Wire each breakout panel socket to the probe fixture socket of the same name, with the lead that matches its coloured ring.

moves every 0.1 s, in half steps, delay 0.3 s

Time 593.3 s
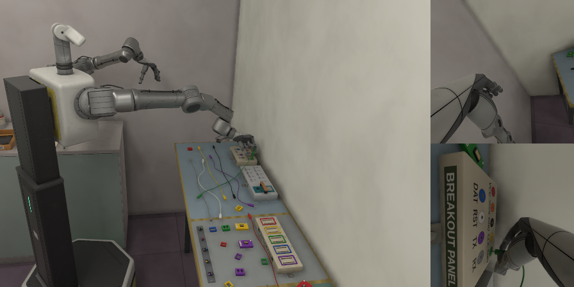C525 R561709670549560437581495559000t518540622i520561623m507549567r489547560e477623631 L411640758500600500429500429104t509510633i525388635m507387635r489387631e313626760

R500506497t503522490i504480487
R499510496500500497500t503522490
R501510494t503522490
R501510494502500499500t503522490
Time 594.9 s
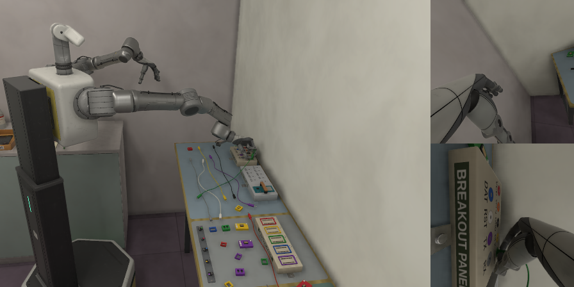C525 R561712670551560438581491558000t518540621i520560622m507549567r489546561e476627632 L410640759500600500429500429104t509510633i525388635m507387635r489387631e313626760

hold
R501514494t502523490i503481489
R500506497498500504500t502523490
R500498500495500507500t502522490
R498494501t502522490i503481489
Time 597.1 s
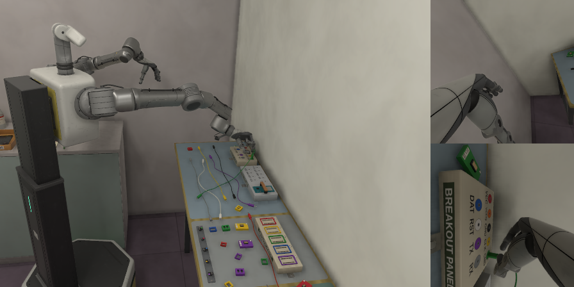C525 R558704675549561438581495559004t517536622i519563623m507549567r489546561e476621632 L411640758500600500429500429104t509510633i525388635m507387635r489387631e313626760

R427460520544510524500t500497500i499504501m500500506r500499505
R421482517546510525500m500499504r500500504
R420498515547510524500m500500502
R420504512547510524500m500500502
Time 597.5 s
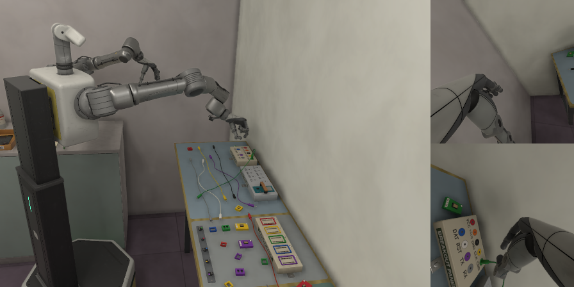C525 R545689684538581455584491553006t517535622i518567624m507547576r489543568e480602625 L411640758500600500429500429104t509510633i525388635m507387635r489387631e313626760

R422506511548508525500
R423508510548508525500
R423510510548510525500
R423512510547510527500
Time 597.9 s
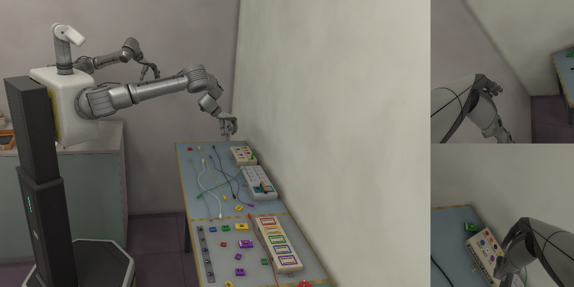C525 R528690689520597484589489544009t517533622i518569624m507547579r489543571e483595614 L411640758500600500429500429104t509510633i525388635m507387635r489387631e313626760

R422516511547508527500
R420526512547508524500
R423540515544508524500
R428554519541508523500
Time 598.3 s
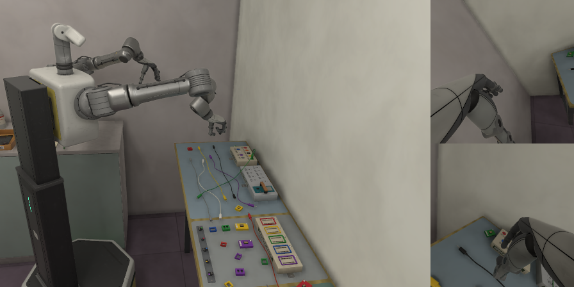C525 R510692693502598519594491534009t517533622i518569624m507547580r489543571e487596602 L411640758500600500429500429104t509510633i525388635m507387635r489387631e313626760

R444568516536506517500
R464574513528506513500
R482570509517504509500e496578508
R493558508511502504500e494558512
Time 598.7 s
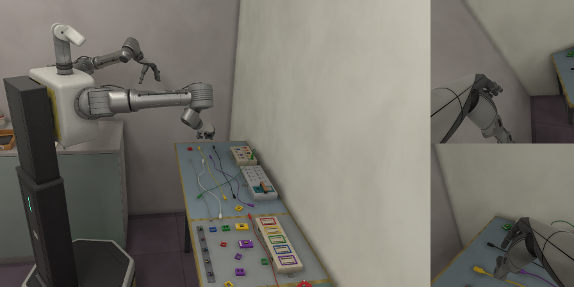C525 R494701698489586549596498527009t517533622i518569624m507547580r489543571e490608596 L411640758500600500429500429104t509510633i525388635m507387635r489387631e313626760

R495534504
hold
hold
hold
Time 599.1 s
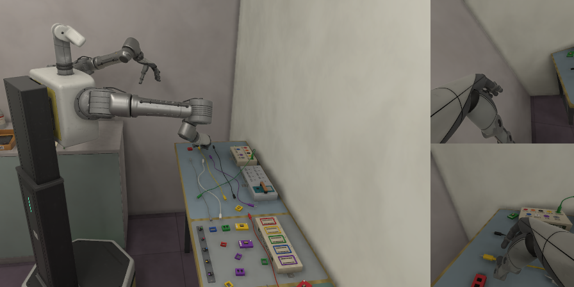C525 R490715701485579559597500524009t517533622i518569624m507547580r489543571e490625596 L411640758500600500429500429104t509510633i525388635m507387635r489387631e313626760

R497502515500500503500t500502500i500498500
R495508532498500507500t500503499i500497499
R493512539497500510500t500508498i501492497m500500498r500500498
R491516537497500510500t500501500i500499500m500500501r500500501
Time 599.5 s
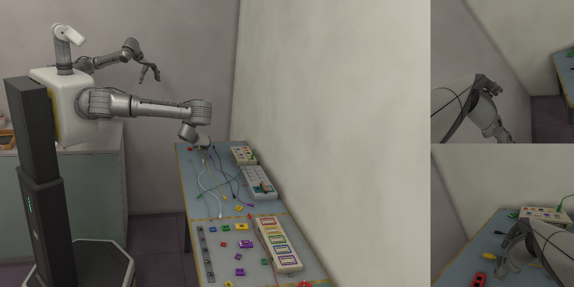C525 R490716702484579559597501524008t517533622i518568624m507547580r489543571e489627597 L411640758500600500429500429104t509510633i525388635m507387635r489387631e313626760

R494516525r500500501
R496512511500500503500r500500501
R497510502
R499508498
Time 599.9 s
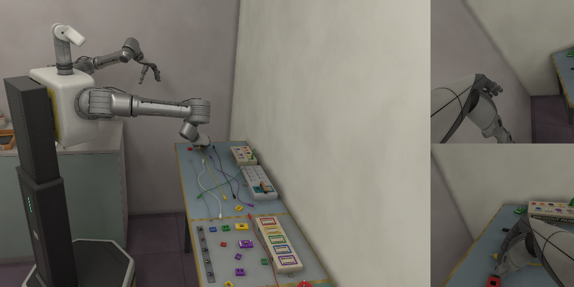C525 R489719710480579558597507524002t518537622i519565623m507546580r489543571e488628604 L411640759500600500429500429104t509510633i525388635m507387635r489387631e313626760

hold
hold
hold
Rt500503500i500496500
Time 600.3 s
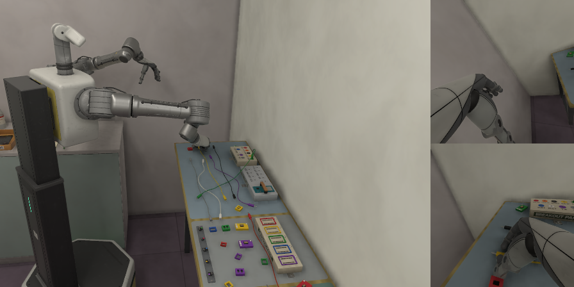C525 R488722711479579558597508524005t517535622i518566624m507547581r489543572e487630606 L411640758500600500429500429104t509510633i525388635m507387635r489387631e313626760

Rt501505500i501495500
Ri501495500
Rt501505500i501495500
Rt500501500i500499500
Rt501507497i501492496m500500498r500500498
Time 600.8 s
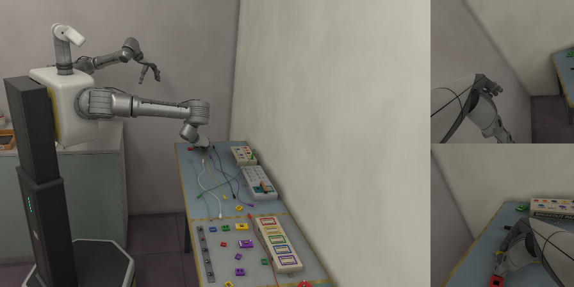C525 R488722711479579558597508524000t518539622i519563624m507547581r489543572e487630606 L411640758500600500429500429104t509510633i525388635m507387635r489387631e313626760

Rt502515494i503485491m500500496r500500497
Rt502521490i504480487r500500497
R499500498t502521490m500500496r500500497
Rt502516493i500484491m500500497r500500497
R499500498t502517493m500500497r500500497
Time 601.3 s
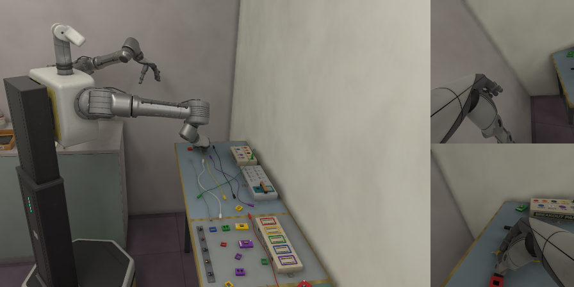C525 R488721711479579558597508524000t518540622i521560624m507547578r489543570e487630606 L411640758500600500429500429104t509510633i525388635m507387635r489387631e313626760

R500496497t503520491i503482489m500500497r500501497
R510494503t503522490i503480488m500500497r500501497
R523496510t503521490i504481488m500500497r500501497
R523498510t502516493i503486492m500500497r500501497
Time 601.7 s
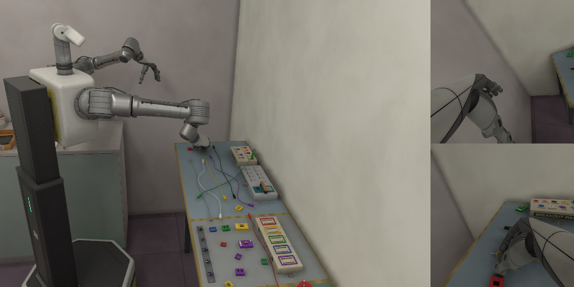C525 R488721711479579558597508524000t518540622i520560624m507547574r489544566e487630606 L411640758500600500429500429104t509510633i525388635m507387635r489387631e313626760

R512502503t501512495i502490495m500500497
R503502500t502511495i501489494m500501498r500501498
Rt502512495i499488494r500502499
Rt502515493i501486492m500502499
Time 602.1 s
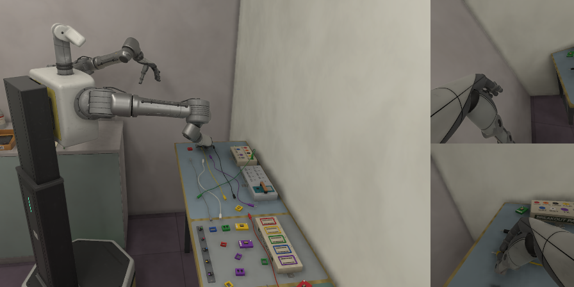C525 R492721712479579558597508524000t518541623i520560624m507547570r489545562e487629607 L411640758500600500429500429104t509510633i525388635m507387635r489387631e313626760

Rt503518492i503484491
Rt503520490i504482489
Rt503522489i504480487
Rt503524487i505478485
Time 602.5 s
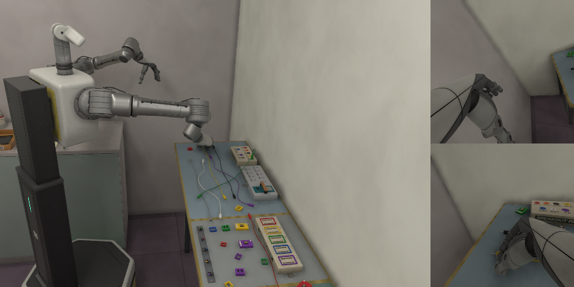C525 R493721713479579558597508524000t518540623i519560624m507548568r489547560e487629607 L411640758500600500429500429104t509510633i525388635m507387635r489387631e313626760

Rt501513495i502488494
Rt500499500i499500500
Ri500501500
Rt500499500i500501500
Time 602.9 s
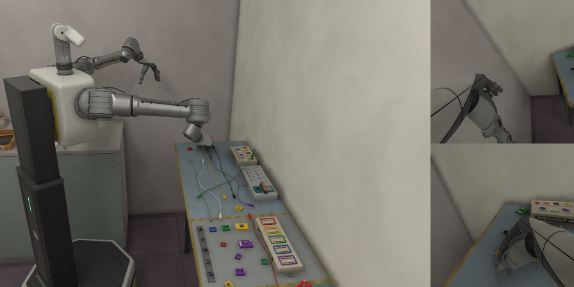C525 R493721713479579558597508524000t518541623i520560624m507549567r489547560e487629607 L411640758500600500429500429104t509510633i525388635m507387635r489387631e313626760

Rt500499500i500502500
Rt500498500
Rt499495500i499506500m500500501
Rt499492500i499509500m500499506r500498505
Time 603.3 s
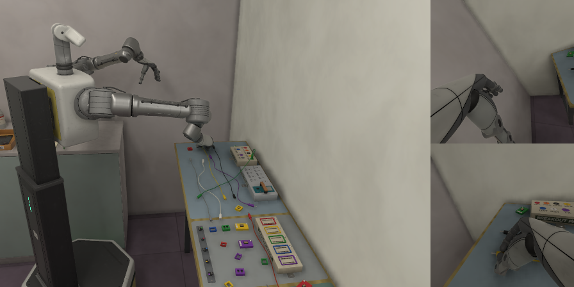C525 R493721713479579558597508524000t518540622i519561624m507549567r489547560e487629607 L411640758500600500429500429104t509510633i525388635m507387635r489387631e313626760

Rt499495500i499507500r500497507
Ri500502500m500500506r500497507
Rm499500506r500499505
Rm499499506r500499504
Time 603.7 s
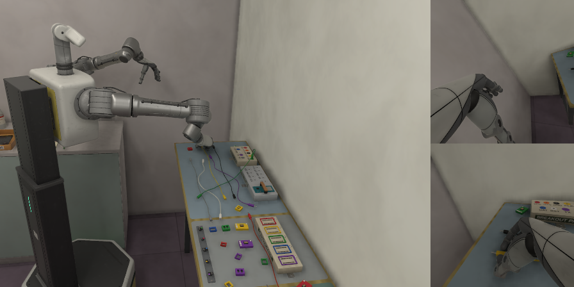C525 R493722713479579558597508524009t517533622i518569624m507548571r489546563e487629607 L411640758500600500429500429104t509510633i525388635m507387635r489387631e313626760

R499496498i500499500r500500503
R499490498m500500502
R501486489500500497500
R503484472503500490500m500500501
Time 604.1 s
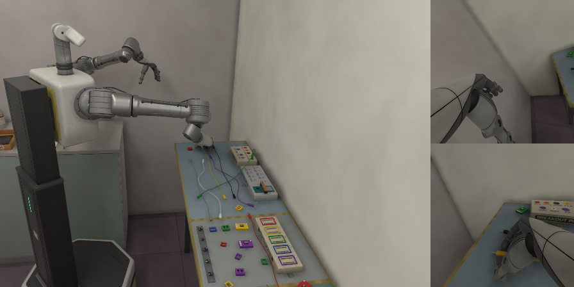C525 R493722713479579558597508524010t517532623i518570624m506547578r489544570e487629607 L411640758500600500429500429104t509510633i525388635m507387635r489387631e313626760

R505486465504500489500
R505488468503500490500
R503492478
R500496490e500498500
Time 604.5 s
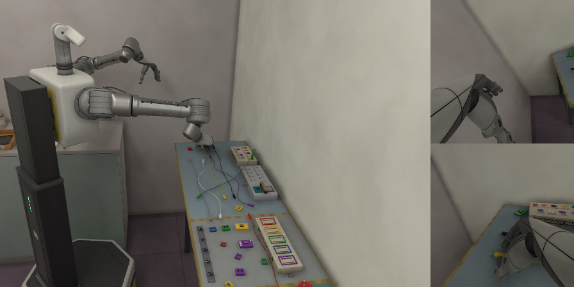C525 R494719709482579559597503524010t517532623i518569624m506547580r489544571e488628602 L411640759500600500429500429104t509510633i525388635m507387635r489387631e313626760

R500498497502500499500e499498506
hold
hold
hold
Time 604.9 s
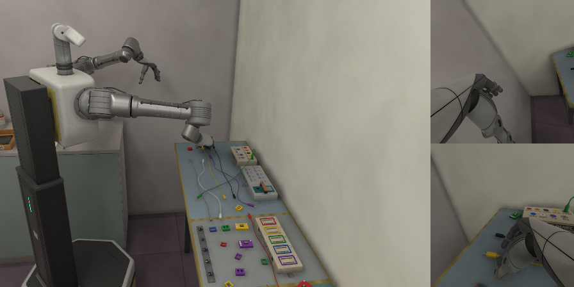C525 R494718706485579559597500524010t517532623i518569624m506547580r489544571e489628600 L411640758500600500429500429104t509510633i525388635m507387635r489387631e313626760

R497504515500494500500
R495512532500490500500
R494518531498492501500
R493520521498496501500
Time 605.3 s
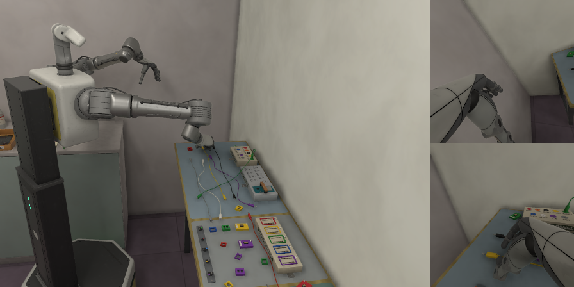C525 R495718706485579560597500525010t517532623i518569624m506547580r489544571e488628601 L411640758500600500429500429104t509510633i525388635m507387635r489387631e313626760

R495514509
R498510501502498499500
hold
Rt500501500
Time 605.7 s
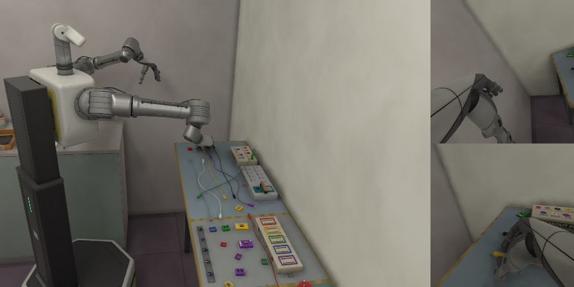C525 R493722712481579558595501530010t517532623i518569624m506547580r489544571e487630606 L411640759500600500429500429104t509510633i525388635m507387635r489387631e313626760

R499504498 L500500500
hold
hold
R499502498i499500500
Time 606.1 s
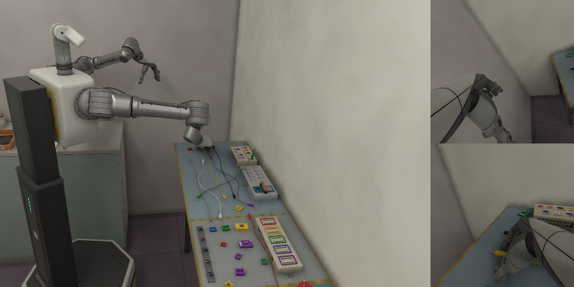C525 R493722713481579558595500531009t517532622i518569624m506547580r489544571e487631606 L411640758500600500429500429104t509510633i525388635m507387635r489387631e313626760

R499500498i500498500
Rt500504500i500495500
Rt501504500
Rt501504500i501495500
Rt501504500i501495500
Rt501504500i501495500
Rt501504500i500495500
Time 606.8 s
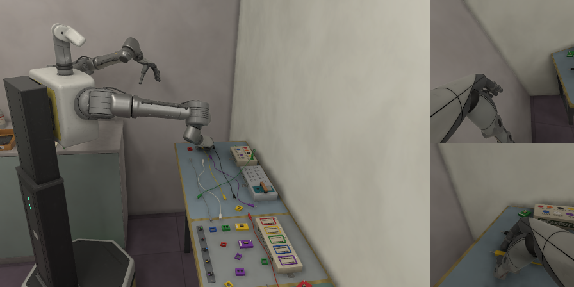C525 R494722713481579558595500531005t517535622i518566624m506547580r489544571e487631606 L411640759500600500429500429104t509510633i525388635m507387635r489387631e313626760

Rt500503499i500496498
Rt501512495i502487493m500500497r500500497
Rt502520491i504480487
R499496498t501517493i503484490m500500496r500500497
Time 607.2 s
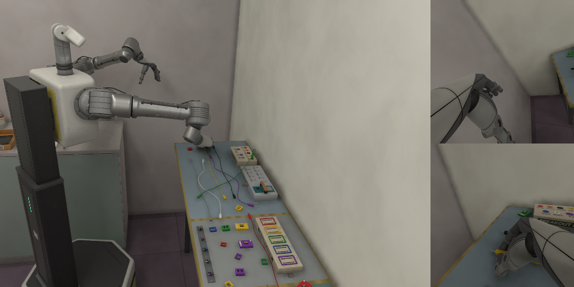C525 R494723713481579558595500531000t518539622i519562624m506547580r489544571e487631606 L411640758500600500429500429104t509510633i525388635m507387635r489387631e313626760

R499490498t501511496i502490495m500500497r500500497
R499482498t501509497i501492496m500500497r500500497
R499474498t501509497m500500497r500500497
R499468498t501509497m500500497r500501497
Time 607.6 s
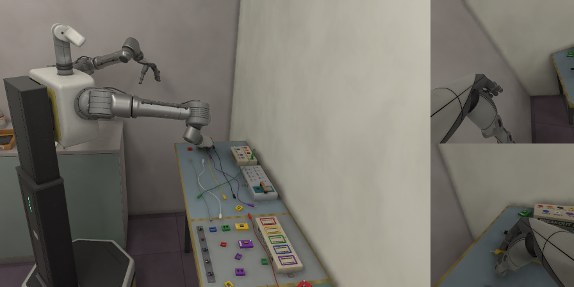C525 R493723713481579558595500531000t518540622i520560623m507547577r489544568e487631606 L411640759500600500429500429104t509510633i525388635m507387635r489387631e313626760

R500466497t501509497m500500497r500501497
R499470498t501509497m500500497r500501497
R499482498
R499492498t501509497m500501498r500501498
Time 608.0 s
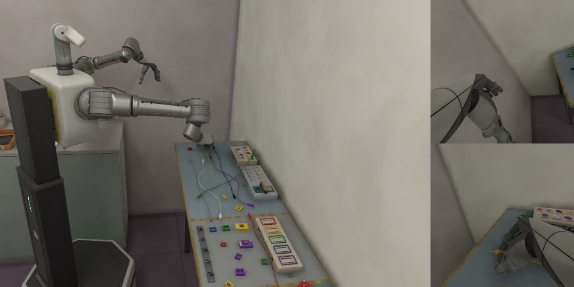C525 R493718713481579558595500531000t518540622i520560623m507547573r489544564e487628605 L411640758500600500429500429104t509510633i525388635m507387635r489387631e313626760

hold
hold
R509466495492500496500t501509497m500501499r500501500
R521434491484498490500e498420520 Le504504499
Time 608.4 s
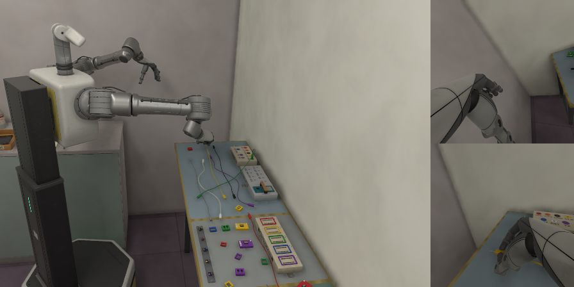C525 R493714713481579558595500531000t518540622i520560623m507547569r489545561e488625604 L411640758500600500429500429104t509510633i525388635m507387635r489387631e313626760

R530414486475494484500t501510496i501490495
R536412484467492480500t501513495i501488493
R545418480461490477500t502515494i502486492
R555430476459490474500t502518493i504484491
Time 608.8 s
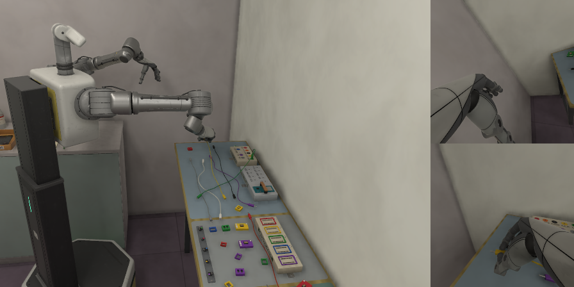C525 R496707712484583554595498531000t518540622i520560623m507549568r489547560e488616606 L411640758500600500429500429104t509510633i525388635m507387635r489387631e313626760

R562446472456490474500t502520491i504482489
R565460469455490472500t502522490i504480488
R565474469455490472500t502522490
R564484467455490472500t502520491i504482489
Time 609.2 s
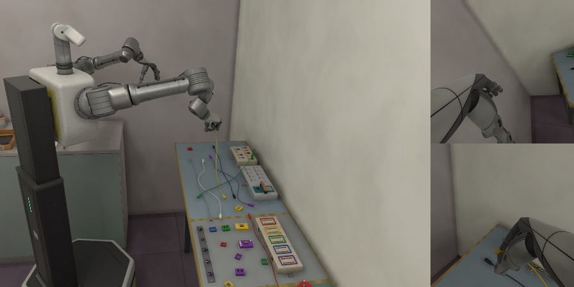C525 R506691707496596529592492539000t518540622i519560623m507549568r489547560e485595610 L411640759500600500429500429104t509510633i525388635m507387635r489387631e313626760

R564492467456490471500t502521490i504480487
R565498466456490471500t502522490
R568500467458490472500t502522490
R571500464458492472500t502522490
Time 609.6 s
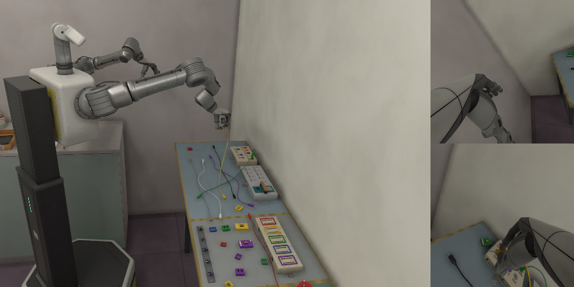C525 R522685699515599496586488549000t518540622i520560623m507549568r489547560e481588616 L411640758500600500429500429104t509510633i525388635m507387635r489387631e313626760

R573504460458492472500t502522490e495544532
R575512459458490472500t502522489e498556527
R576530458462490474500t502522489e499570531
R573550460466492476500t502522490e499586524
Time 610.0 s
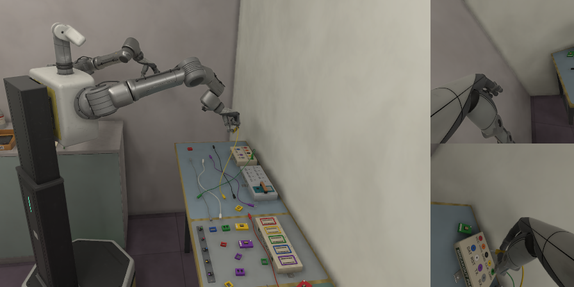C525 R538685690536588467580489559000t518540622i519560623m507549568r489547560e478591623 L411640759500600500429500429104t509510633i525388635m507387635r489387631e313626760

R555570469475494481500t502522490e497600525
R531578478486496488500t502522490
R510564490t502522490
R499544496500498497500t502522490
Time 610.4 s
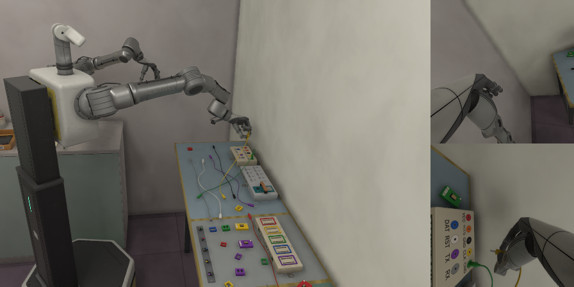C525 R555690681553567447575494566000t518540622i519560623m507549568r489547560e478604628 L411640759500600500429500429104t509510633i525388635m507387635r489387631e313627760

R498528497t502520491i504482489
R498518497t501514494i503487493m500500499r500500499
R498510497t500509496i501492496
Rt500509497i501492496
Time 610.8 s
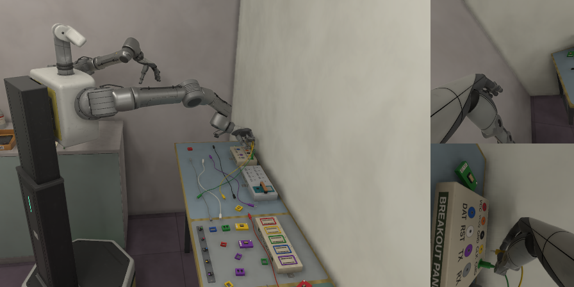C525 R560704679556560444573495568000t518540622i519560623m507549568r489547560e477617631 L411640759500600500429500429104t509510633i525388635m507387635r489387631e313627760

Rt500509497
Rt500509497
Rt500509496
Rt500509496
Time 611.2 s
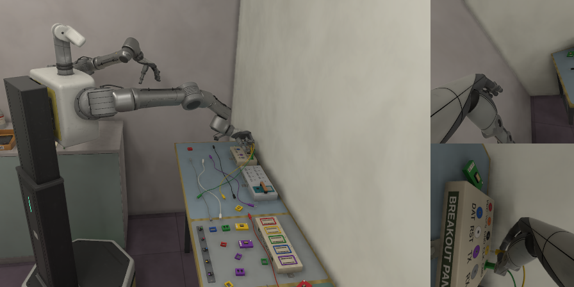C525 R560706679557560444573494568000t518540622i519560623m507549567r489547560e477620632 L411640759500600500429500429104t509510633i525388635m507387635r489387631e313627760

R499502498t500509497r500500501
R497506500t500509497m500500501
R496508498t500509497
R496506498t500510497
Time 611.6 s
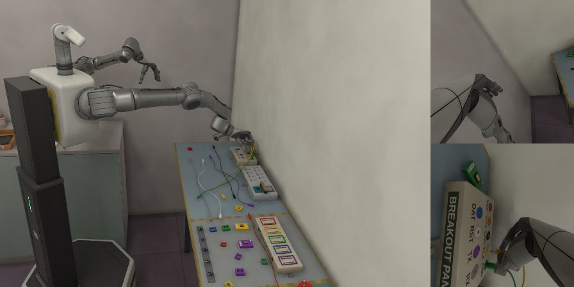C525 R560706679557560444573494568000t518540621i520561623m507549567r489547559e477620632 L411640758500600500429500429104t509510633i525388635m507387635r489387631e313627760

R498506497t500510497
R499506498t500509496
Rt500509496
R499500496t500509496
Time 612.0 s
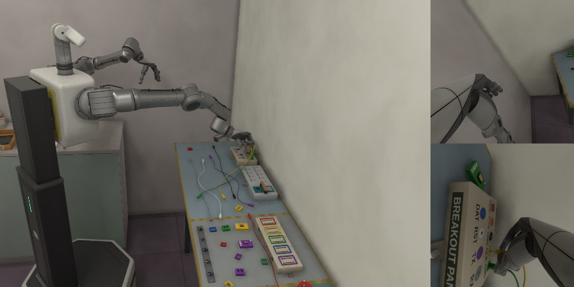C525 R559708679557560444573494568000t518540622i520561623m507549568r489547560e476622632 L411640759500600500429500429104t509510633i525388635m507387635r489387631e313627760

R499500496t500510497
Rt500509497
Rt500511496i501490495
Rt501514494i502487493
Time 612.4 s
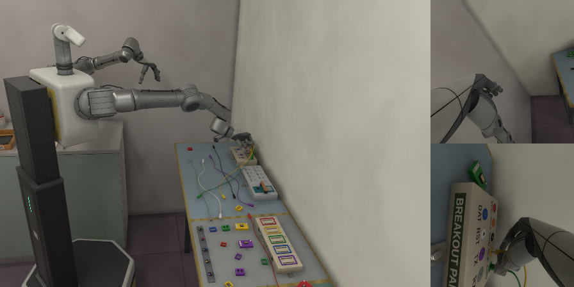C525 R560709679557560444573494568000t518540621i520560623m507549568r489547560e476623633 L411640759500600500429500429104t509510633i525388635m507387635r489387631e313627760

R499506496502500499500t501517493i503485492
R501512494t502519492i504483490
R502514493503500498500t502521491i504481489
R502514493503500495500t502522490i504480488
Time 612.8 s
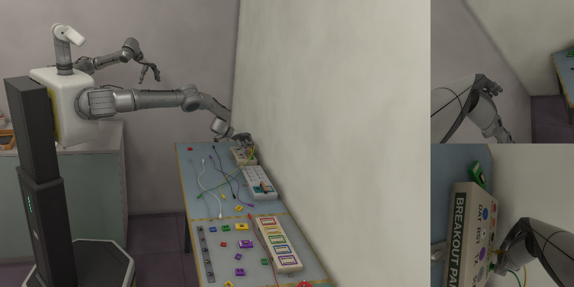C525 R560709679557560444573494568000t518540621i519560623m507549568r489547560e476623633 L411640759500600500429500429104t509510633i525388635m507387635r489387631e313627760

R501520494t502522490
R501524494502500499500t502522490
R503522495t502522490
Rt502522491
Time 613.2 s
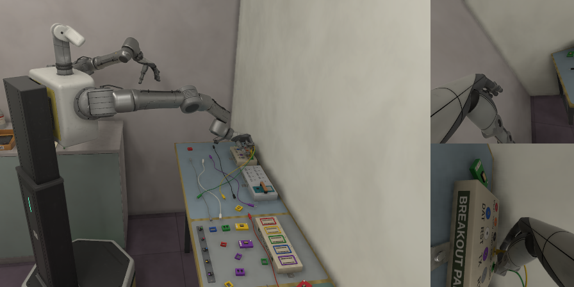C525 R560711678558560445573491568000t518540621i519560623m507549568r489547560e476625633 L410640758500600500429500429104t509510633i525388635m507387635r489387631e313627760

Rt502522492i504480488
Rt502521492
Rt502522491
Rt502522491i504481488
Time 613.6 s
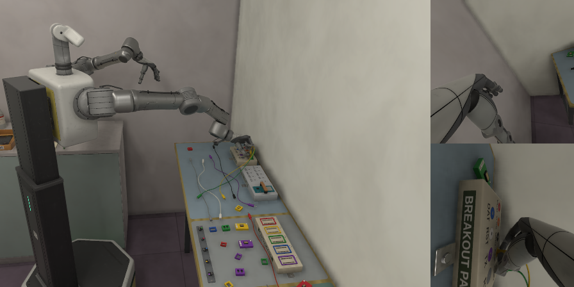C525 R560713678559560446573490568000t518540621i520560622m507549568r489547560e475627634 L410640758500600500429500429104t509510633i525388635m507387635r489387631e314627760

Rt502522490
R501512494t502522490
R501514494t502522491
Rt502522491
Rt502522491
R499504498497500502500t502522491
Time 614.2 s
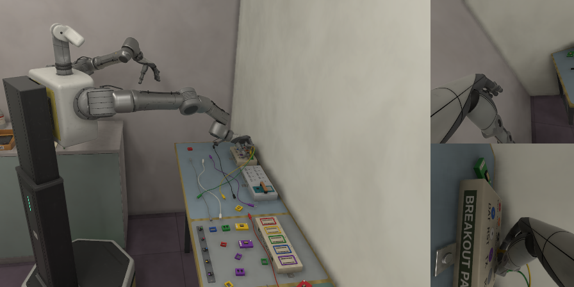C525 R560713678559560446573490568000t518539621i520559622m507549568r489547560e475627634 L410640759500600500429500429104t509510633i525388635m507387635r489387631e314627760

R497496500495500507500t502522491
R496492501t502522490
R496492501497500502500t502522490
Rt502522490
Rt502522490
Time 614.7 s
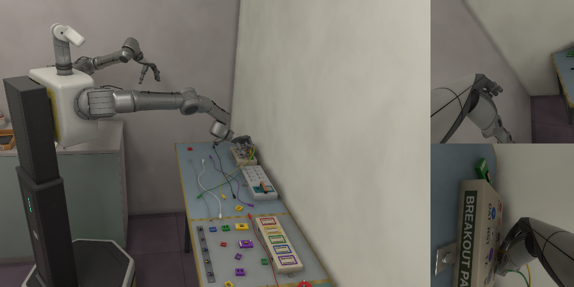C525 R560713678557561445573493568000t518539621i520559622m507549568r489547560e475626633 L411640759500600500429500429104t509510633i525388635m507387635r489387631e314627760

R496492498t502522490
Rt502522490
Rt502522490
Rt502517493i503485491
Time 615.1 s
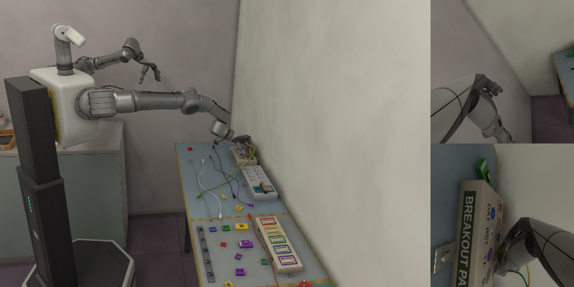C525 R560713679557560444573494568000t518539621i520559622m507549568r489547560e475626633 L411640758500600500429500429104t509510633i525388635m507387635r489387631e313627760

R497496500t501506498i501495497
R497500500t500499500i501500500
Ri500501500
R494494499i500501500
